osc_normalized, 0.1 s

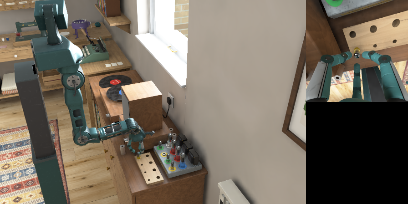R 406 32 71, 0 0 -100, -73 -68 0, 32, tips 0 -24 152, 21 12 153, -21 12 152. Base. Camera -38 -1359 1295, 31 79 -52, 92 -38 -2

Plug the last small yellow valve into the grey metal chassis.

[0.000, -0.001, -0.049, 0.000, 0.000, 0.000, 0.62, 0.000, 0.012, -0.003, -0.017, -0.013, -0.006, 0.017, -0.006, 0.001, 0.000, 0.000, 0.000]
